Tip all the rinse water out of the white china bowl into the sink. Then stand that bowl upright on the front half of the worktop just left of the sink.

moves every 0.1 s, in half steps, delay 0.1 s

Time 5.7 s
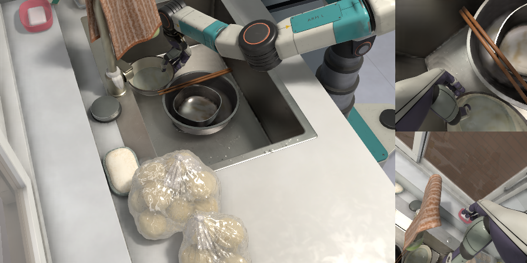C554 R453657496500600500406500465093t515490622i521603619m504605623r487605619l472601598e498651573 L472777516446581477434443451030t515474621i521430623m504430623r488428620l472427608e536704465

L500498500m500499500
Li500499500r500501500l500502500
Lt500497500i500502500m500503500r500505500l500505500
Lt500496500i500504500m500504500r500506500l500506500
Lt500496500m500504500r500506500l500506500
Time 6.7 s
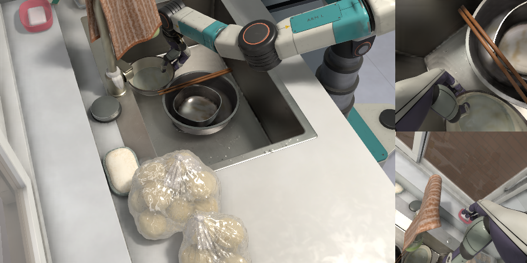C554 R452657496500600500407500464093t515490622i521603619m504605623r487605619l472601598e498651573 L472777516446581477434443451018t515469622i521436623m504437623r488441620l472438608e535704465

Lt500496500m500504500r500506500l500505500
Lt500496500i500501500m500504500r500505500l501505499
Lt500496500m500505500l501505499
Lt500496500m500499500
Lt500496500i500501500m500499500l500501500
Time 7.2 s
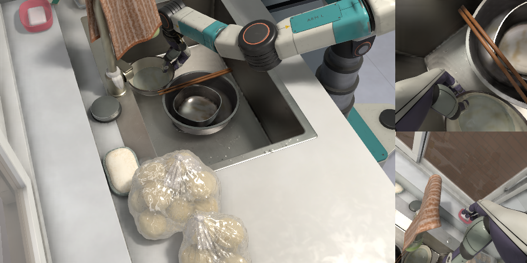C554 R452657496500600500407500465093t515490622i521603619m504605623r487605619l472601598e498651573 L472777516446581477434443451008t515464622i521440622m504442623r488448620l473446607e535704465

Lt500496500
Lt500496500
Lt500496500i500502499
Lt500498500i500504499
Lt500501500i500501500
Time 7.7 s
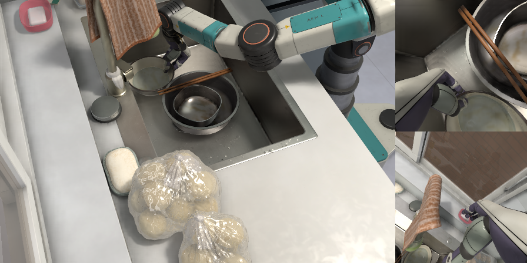C554 R452657496500600500407500465093t515490622i521603619m504605623r487605619l472601598e498651573 L472777516446581477434443451003t515459622i521442622m504440623r488448620l473446607e535704465

Lt500498499i500494501m500501499r500496499l500496501
Lt502480491i499504499m500506498
Lt505465479i499515495m500511495
Lt508459470i499523491m501514493r500502499
L504492504t507462471m501516492r501506498
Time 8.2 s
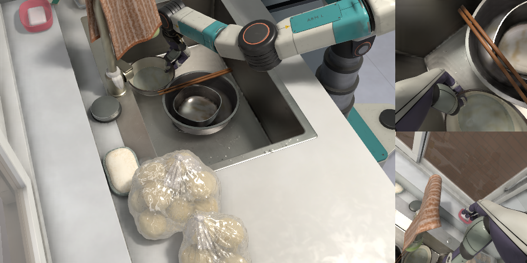C554 R452657496500600500407500464093t515490622i521603619m504605623r487605619l472601598e498651573 L471777515446581477434443451000t515455621i521441622m503441623r488444619l473442608e535704465

L505482507498500502500t507461471i499523491m501517492l500501500
R502498500 L507466511496500504500
L509452513494500503500i499524490
L508444515492500503500i499525490m504514494
L510436517491500505500
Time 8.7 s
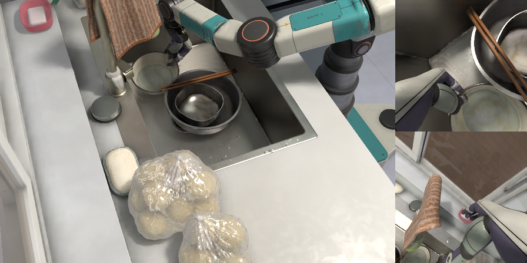C554 R452657496500600500406500465093t515490622i521603619m504605623r487605619l472601598e498651573 L473770518445580475435441453000t518453621i521439623m501445622r489451617l473443607e534701464

L512438518491500505500t503463472i499528488
L512442514491500505500
L513452512t501464473i500530488m502510495r500501500
R502498500 L507464509496500502500e493476505
R500500502 L505478507e493482509
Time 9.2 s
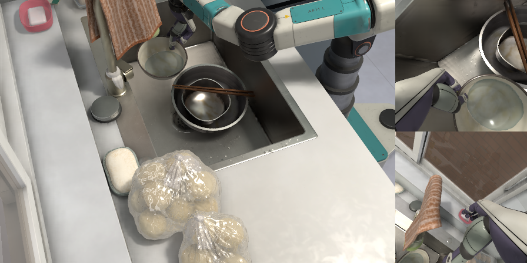C554 R453657496500600500407500464093t515490622i521603619m504605623r487605619l472601598e498651573 L475755521443577471437436456000t520452620i520437623m504446622r489451617l473443607e532694464

Lt499466474m500510494e498492504
Lt498466474i500531487r500499500
hold
hold
R502498498
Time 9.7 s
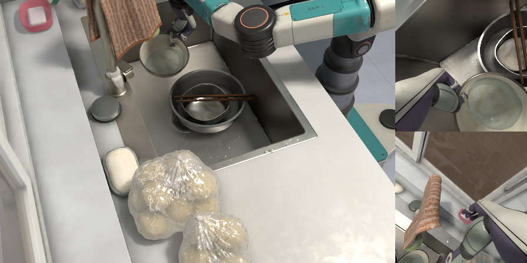C554 R452658496500600500406500465093t515490622i521603619m504605623r487605619l472601598e498651573 L476754522443577471437436456000t520451620i519437623m503446622r489451617l473443607e532692464

Lt497466475r500501500
hold
hold
hold
L500496500t496467475i500532487r500499500
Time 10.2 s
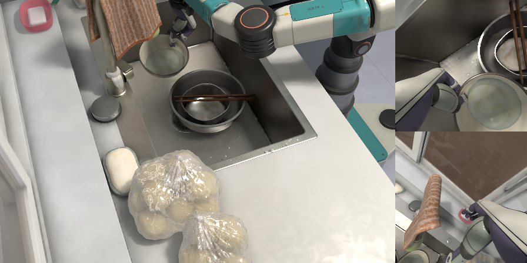C554 R452658496500600500406500465093t515490622i521603619m504605623r487605619l472601598e498651573 L476754522443577471437436456000t519452620i519437623m503446622r489451617l473443607e532692464

hold
hold
hold
hold
Lt495466475i498530488m502512494r500501500
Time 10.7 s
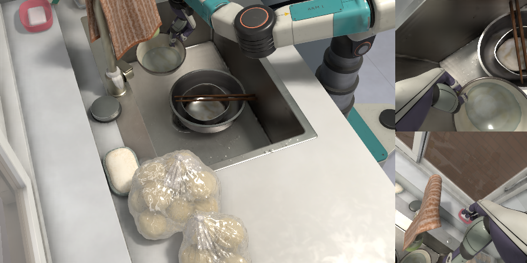C554 R452658496500600500406500465093t515490622i521603619m504605623r487605619l472601598e498651573 L476754522443577471437436456000t519452620i521438623m503445622r489450617l473443607e532692464

hold
L504496502
hold
R500498500 Lt494466475m499511494r500499500
R500498498
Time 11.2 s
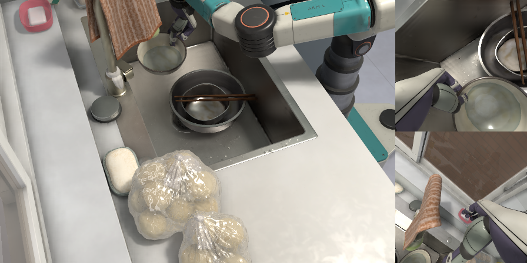C554 R453657496500600500406500465093t515490622i521603619m504605623r487605619l472601598e498651573 L476754522443577471437436456000t519453621i522438623m506444622r489451617l473443607e532692464

R502498498
Lm501512494r500501500
hold
L504496502
Lm502513493r500499500
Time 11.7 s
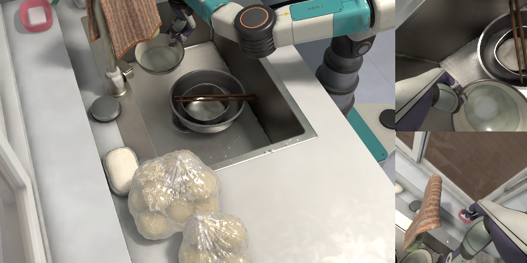C554 R452658496500600500407500464093t515490622i521603619m504605623r487605619l472601598e498651573 L475754522443577471437436456000t518453621i521438623m503444622r489452617l473443607e532692464

hold
hold
hold
hold
L502496500
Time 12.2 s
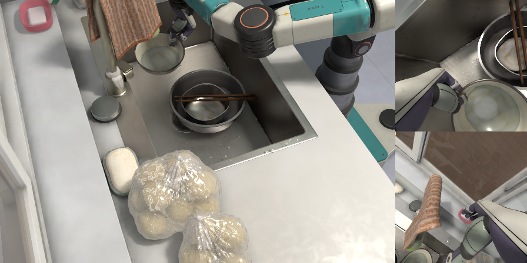C554 R452658496500600500407500465093t515490622i521603619m504605623r487605619l472601598e498651573 L476754522443577471437436456000t518453621i521438623m503444622r489450617l473443607e532692464

hold
hold
hold
L501482488496494500500
L503466474494486497500
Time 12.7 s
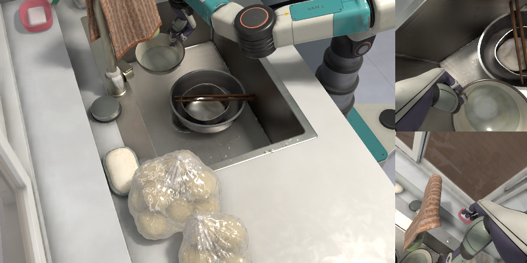C554 R452658496500600500406500465093t515490622i521603619m504605623r487605619l472601598e498651573 L476753521444577469437437455000t518453621i521438623m503444622r489450617l473443607e532691464

L513456457490478497500
L527456445488472497500
L542462432486468496500e505478442
L555468426486464496500e508480434
L561472423490464497500e515486425
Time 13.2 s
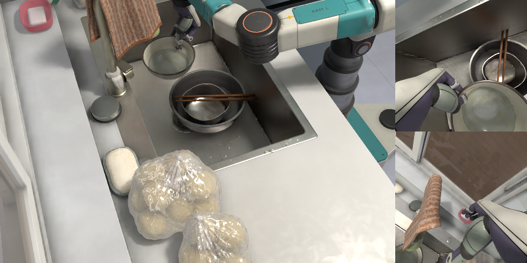C554 R452658496500600500406500465093t515490622i521603619m504605623r487605619l472601598e498651573 L483744507456576452446435447000t518453621i521438623m503444622r489450617l473443607e532687455

L562476421494464497500e522492418
L560480420500464500500e530498413
R502498500 L555484424504464502500e537502412
L544488431508464503500e542504416
L534494438512466503500e548510421
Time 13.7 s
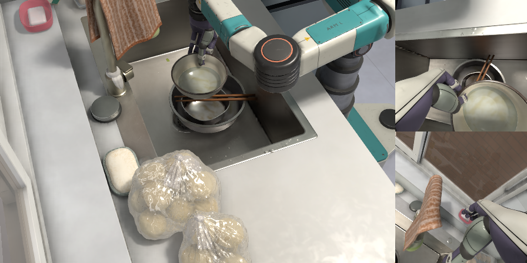C554 R453657496500600500407500464093t515490622i521603619m504605623r487605619l472601598e498651573 L499739485475577441467436431000t518453621i521438623m503444622r489450617l473443607e539686431

L523496444517470506500e551510427
L518496450521472509500e554512432
L515488457525478509500e558512434
L514482465529484509500e562510437
L511474471531488512500
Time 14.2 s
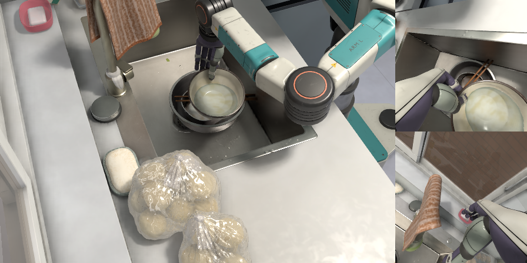C554 R452658496500600500406500465093t515490622i521603619m504605623r487605619l472601598e498651573 L505738472483587453490451413000t518453621i521438623m503444622r489450617l473443607e554689411

L511470473531492514500
L511468477531496514500
L510468481531498514500
L510468481529500513500
L510466481528500515500
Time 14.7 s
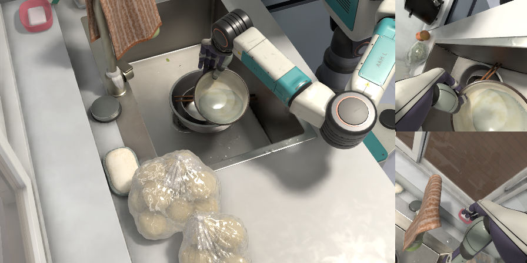C554 R452657496500600500406500465093t515490622i521603619m504605623r487605619l472601598e498651573 L507731466473594481500480402000t518453621i521439623m503444622r489450617l473443607e572692397

L511464479528500515500
L513464479529502513500
L513466479529502513500i498530487m502513494r500501500
L513468477528502515500
L515468476528500515500
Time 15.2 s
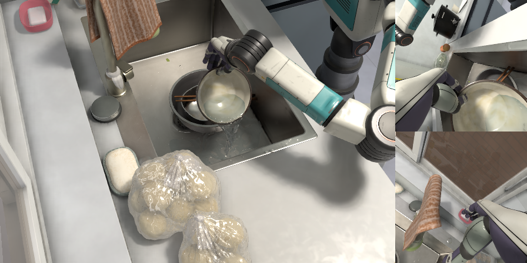C554 R452657496500600500407500465093t515490622i521603619m504605623r487605619l472601598e498651573 L510722461459591508500508400000t518453621i521439622m504444622r489451617l473443607e590694390

R502498500 L515468476531500514500t496465474m501511494
L515470476531502514500e556502490
L515470476528502515500e553500492
L513474475528502515500m499510495r500499500
R500500500 L511478477531502514500
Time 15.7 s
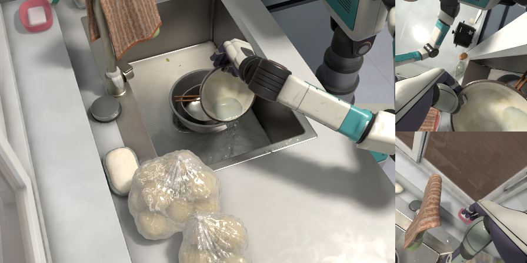C554 R453657497500600500406500465093t515490622i521603619m504605623r487605619l472601598e498651573 L513713456447578533495536407000t517454621i521440622m506444622r489451617l473443607e606695387

R500500500 L511480477531502514500
R500498500 L513478477530502516500i498528488m501513494r500501500
L513480477528502515500t498465475m501515493r500501500
L511482479529504513500e520540514
L510482483529504513500e514554522
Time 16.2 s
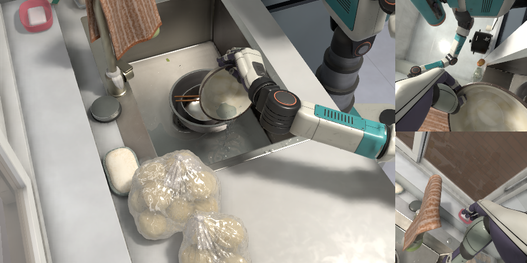C554 R452657496500600500407500464093t515490622i521603619m504605623r487605619l472601598e498651573 L516707449438555555486562422000t515453621i522441622m501444623r488450618l473443607e618703389

L510486485527502513500m504516491e511554523
L508488487521502513500e508546521
L505492491515502508500m504517491e502536518
L504494496509502505500e501518510
Lm503515492
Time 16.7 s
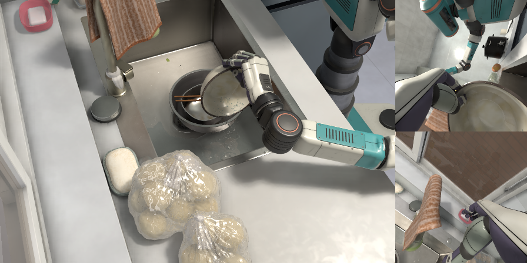C554 R452657496500600500406500465093t515490622i521603619m504605623r487605619l472601598e498651573 L518704447434538565478573435000t516454621i522441622m506443623r488450618l473443607e619714394

L502498500500500500500m499512494
hold
Li497527488m500514493
Lm501515492
hold
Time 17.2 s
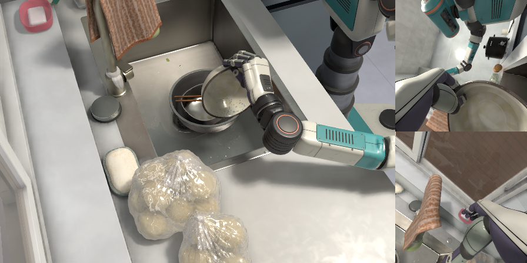C554 R452657496500600500406500465093t515490622i521603619m504605623r487605619l472601598e498651573 L518704447434538565478573435000t515453621i522441622m503443623r488450618l473443607e620713394

Lt498466476m503516491
Lm505517490
L502498500m503516491
L500498502m501514493
R502498502
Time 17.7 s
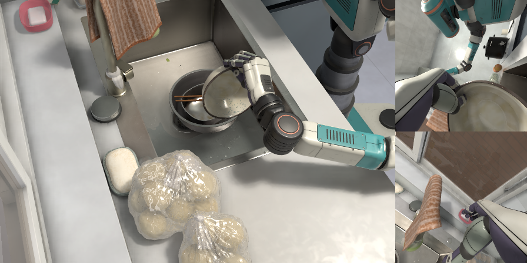C554 R452658496500600500407500465093t515490622i521603619m504605623r487605619l472601598e498651573 L518704446434539565479573435000t515454621i522441622m506443623r488450618l473443607e620713394

L508492497494498499500m499512494
L522484484486496496500m502516492e523478491
L533476474476494495500e536468488
L540472470469492492500e540456485
L540474470465492490500t499466476m501514492r500502499e540448483
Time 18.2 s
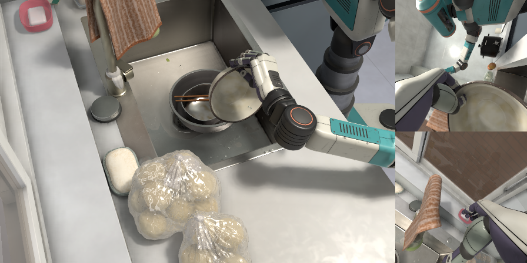C554 R453657496500600500406500465093t515490622i521603619m504605623r487605619l472601598e498651573 L523701442434549557483564425000t515454621i521441622m504443623r488450618l473443607e624709392

L538478470465494488500e537434480
L536480472465496488500
L533484474463498490500m499513494
L531488473463500490500
L532492472465500488500e523406493
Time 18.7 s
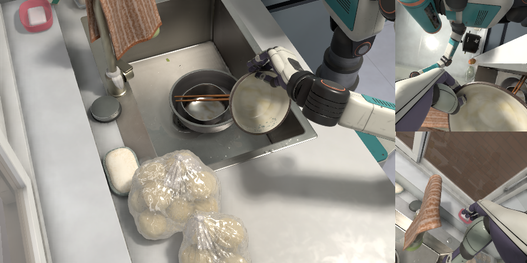C554 R453657496500600500406500465093t515490622i521603619m504605623r487605619l472601598e498651573 L532697434438571534492537407000t515454621i521441622m506443623r488450618l473443607e634690387

L532496470465500488500e525392495
L534498472463502488500
L532504472463502486500e510452501
L532506468465500486500e504492500
R502498500 L534510466465500486500e500502500
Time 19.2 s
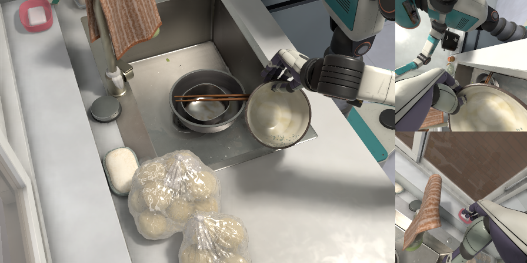C554 R452658496500600500406500465093t515490622i521603619m504605623r487605619l472601598e498651573 L541698425449585508494506400000t515454621i521441622m505443623r488450618l473443607e639668387

L533514464466502484500
R500500498 L533522464466502482500
L533522460464502484500
R502498500 L535522458464500484500t500465476m500514493r500502499
L535524456466500482500
